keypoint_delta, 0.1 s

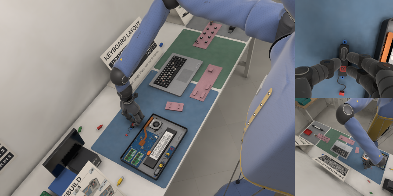R -252 1210 848, -1 100 0, 87 1 -49, 10, tips 0 -17 176, 15 15 178, -15 16 178. Base. Camera 1239, -11 77 63, 99 14 0

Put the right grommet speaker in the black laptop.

R500500500505501497496501502t500504500i500496500m500495499 B500500500
